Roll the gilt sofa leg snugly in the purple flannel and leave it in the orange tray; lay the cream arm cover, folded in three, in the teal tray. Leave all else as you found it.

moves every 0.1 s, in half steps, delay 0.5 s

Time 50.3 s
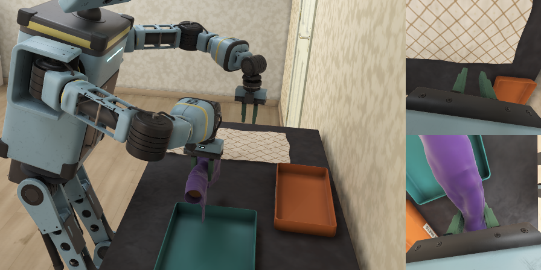C524 R508688581500600500403500524038e474623512 L551676675500600500597500474028e492609723

B505504505
B506505505
B506506506
B507506507
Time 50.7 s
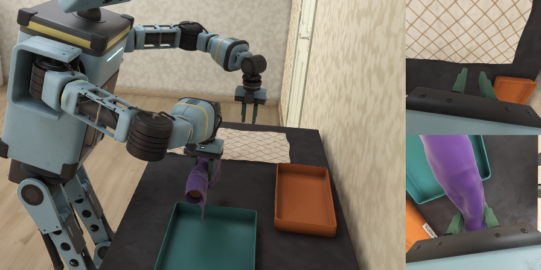C524 R508688581500600500403500524038e475624512 L551676676500600500597500474028e492609724

B508506507
B508507507
B508507507
B508506507
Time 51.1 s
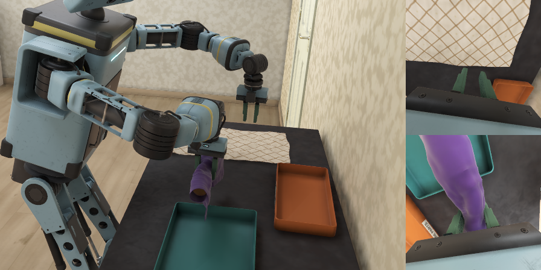C524 R512689585500600500402500522038e479624515 L553676680500600500597500476028e493609727

B507506507
B506506506
B506505506
B505504505
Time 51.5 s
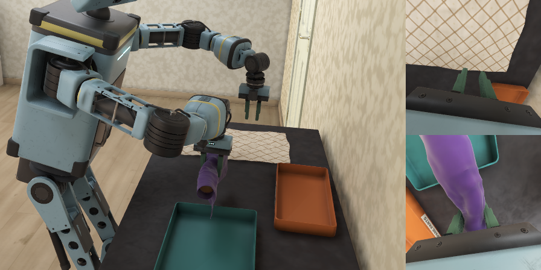C524 R516689590500600500402500520038e485624519 L555676686500600500597500478028e494609732

B504503504
B503503503
hold
B501501500
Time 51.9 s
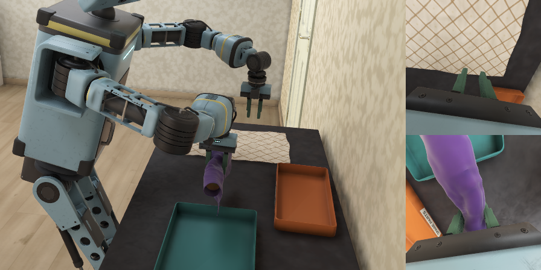C524 R520689594500600500402500518038e490624523 L557676691500600500598500480028e495609735

B501501500
B502501502
B503502503
B505504504
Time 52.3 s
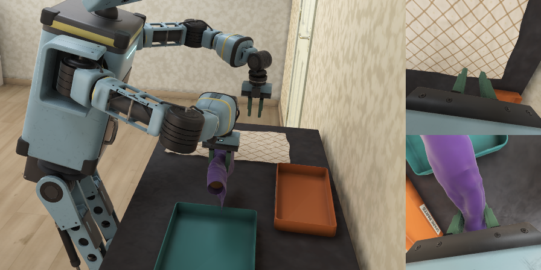C524 R522689596500600500401500517038e492624524 L558676693500600500598500481028e496609737

B506505505
B506505506
B507506507
B508506507
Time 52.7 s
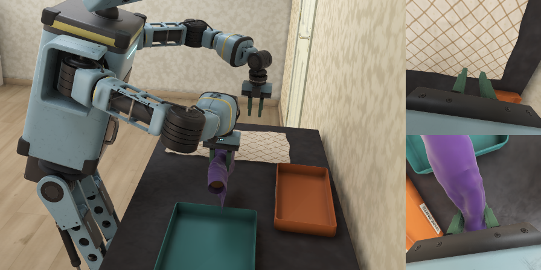C524 R522689597500600501401500517038e493624525 L558676694500600500598500481028e496609738

B508506507
B508507507
B508507507
B507506507
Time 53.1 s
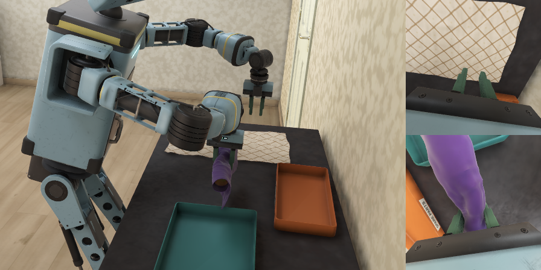C524 R525689600500600500401500515038e497624528 L560676698500600500598500482028e497609740

B507506507
B506505506
B505504505
B504504504
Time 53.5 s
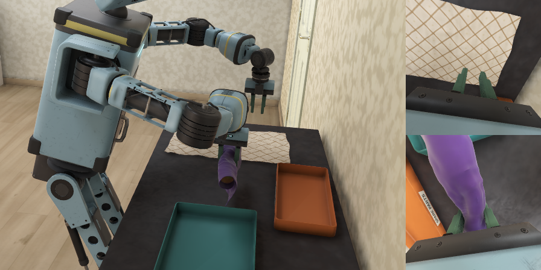C524 R530689606500600500401500513038e504624533 L562676705500600500599500485028e498609746

B504503503
hold
B501501501
hold
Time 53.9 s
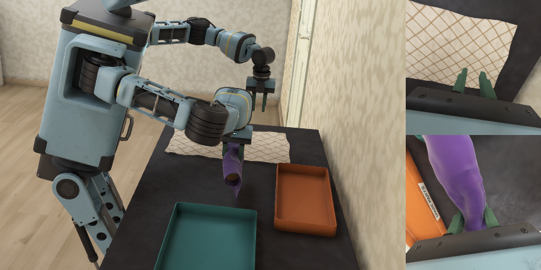C524 R533689610500600500401500511038e508624537 L563676710500600500599500487028e499609749

B502501502
B503502503
B504504504
B505505505
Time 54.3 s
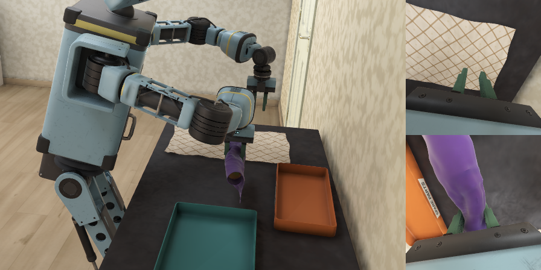C524 R535689612500600500401500511038e510624539 L564676711500600500599500487028e499609751

B507505506
B507506506
B507506507
B508506507
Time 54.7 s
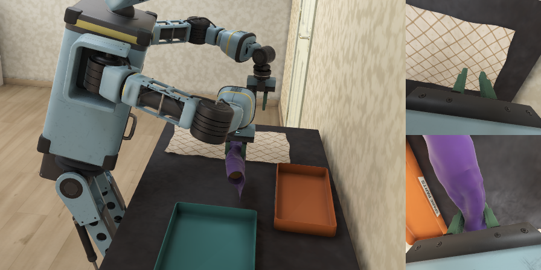C524 R536689613500600501400500510038e512624540 L564676713500600500599500488028e499609752

B508507507
B508507507
B508506507
B507505507
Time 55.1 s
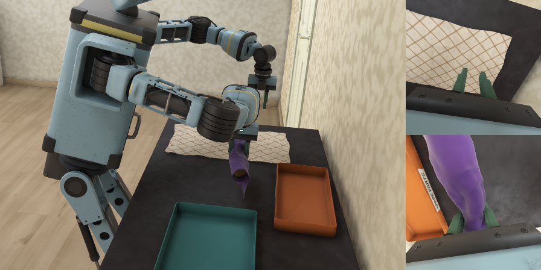C524 R539689618500600500400500508038e516624544 L566676718500600500599500490028e500609756

B506505506
B505505505
B504504503
B503502502
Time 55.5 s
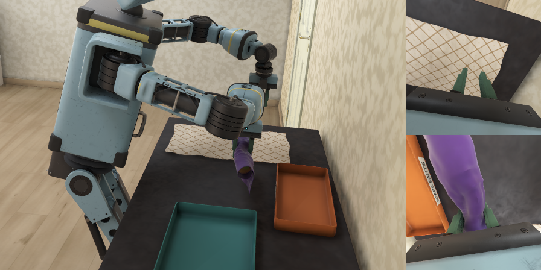C524 R542689623500600500400500506038e520624548 L567676724500600500600500492028e500609760

hold
hold
hold
hold
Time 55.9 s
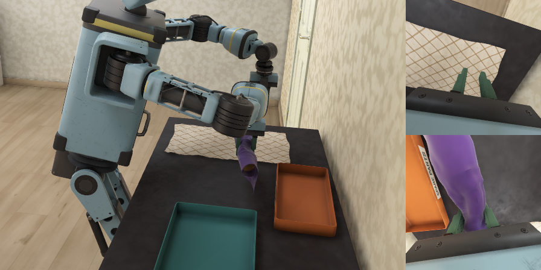C524 R545689627500600500400500504038e525624553 L568676728500600500600500493028e501609764

hold
hold
hold
hold
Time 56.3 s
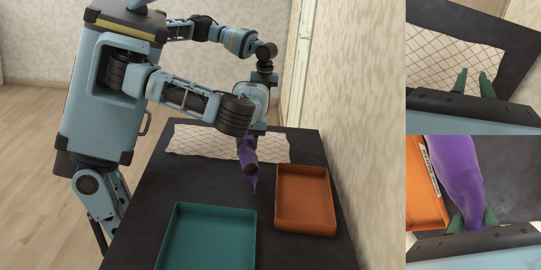C524 R545689627500600501400500504038e526624553 L568676729500600500600500494028e501609764

hold
hold
hold
hold
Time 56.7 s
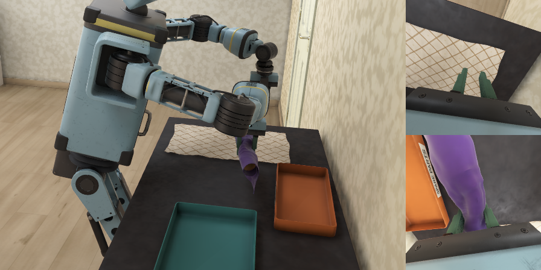C524 R545689628500600500400500504038e526624553 L568676729500600500600500494028e501609764

hold
R512498488500502500500
R529498471500504500500
R552496448500508500500
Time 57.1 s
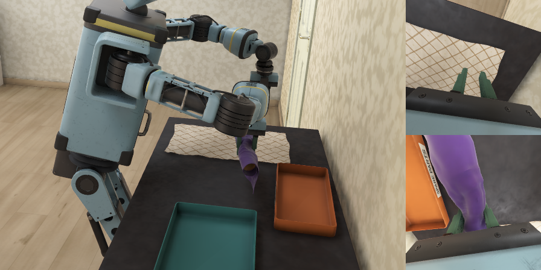C524 R545689628500600500400500504038e526624553 L568676729500600500600500494028e501609764

R570496431500512500500
R581500423500512500500
R586506427500510500500
R588518445500508500500
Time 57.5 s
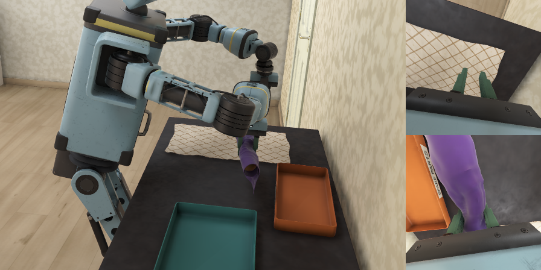C524 R548688625500600500400500506038e525623551 L568676729500600500600500494028e501609764

R584532463499506497500e512506524
R571546480e513514536
R561552488e513522542
R548558494e510526543
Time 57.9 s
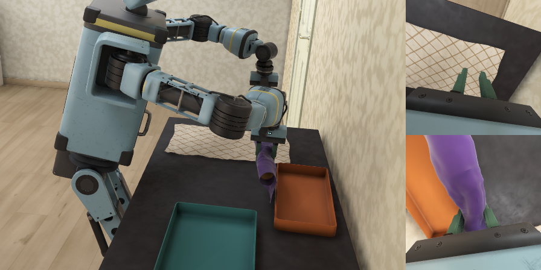C524 R565689609499600500401499514038e522622545 L568676729500600500600500494028e501609764

R538560496e508528542
R540550497e510526545
R543540496e509522551
R543530496501500498500e508516553
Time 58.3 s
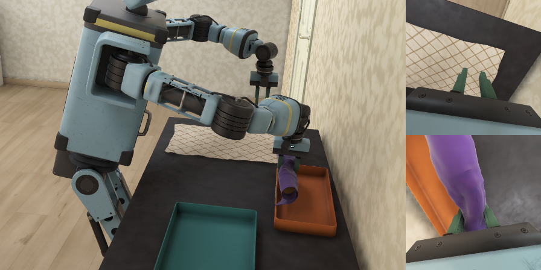C524 R580698603500600500401500516038e525625552 L568676729500600500600500494028e501609764

R538520496e507510551
R526514495e505508539
R514506497e503504523
R507500499e502500512
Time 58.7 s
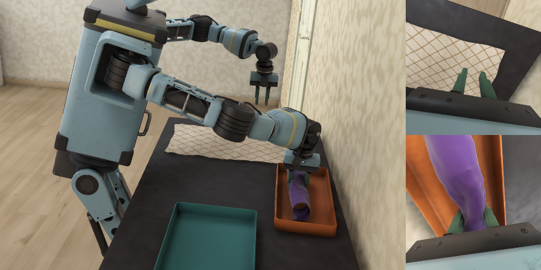C524 R589709602499600500401500516038e527631562 L568676729500600500600500494028e501609764

Re503500503
hold
hold
hold
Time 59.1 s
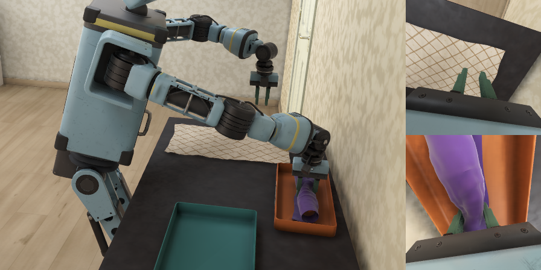C524 R595713601500600500401500516038e528633571 L568676729500600500600500494028e501609764

hold
hold
R502498501
hold
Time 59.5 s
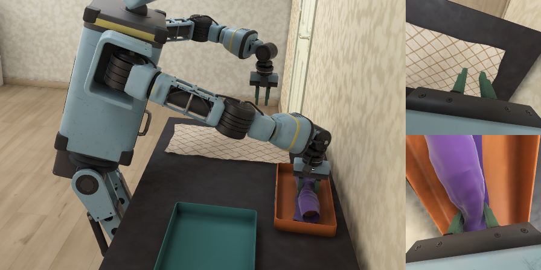C524 R595713601500600500401500516038e528633571 L568676729500600500600500494028e501609764

hold
hold
R500500500500500500530
hold
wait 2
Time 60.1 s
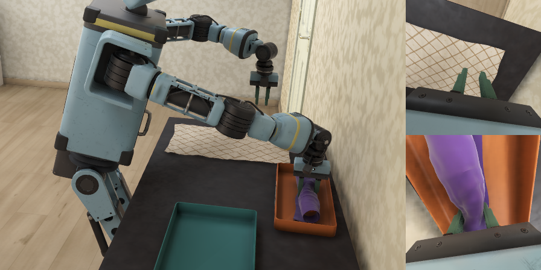C524 R595713601500600500401500516038e528633571 L568676729500600500600500494028e501609764

hold
hold
R500496500
R500490500
